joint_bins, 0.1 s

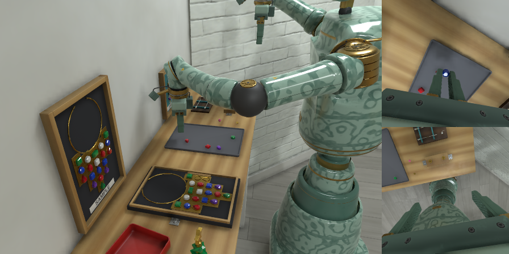R joints 125 32 -79 117 -101 126 -133, 334 -101 300, 0 0 -100, 0 -100 0, 110. L joints 87 35 -79 77 118 -113 93, 572 231 57, 0 0 -100, 25 -97 0, 14. Torso joints 324. Base. Camera 301 1080 558, 23 -84 -49, -97 -25 -4

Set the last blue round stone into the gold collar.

128 128 128 128 128 128 128 255 126 143 129 140 129 128 125 19 128 128 128 128
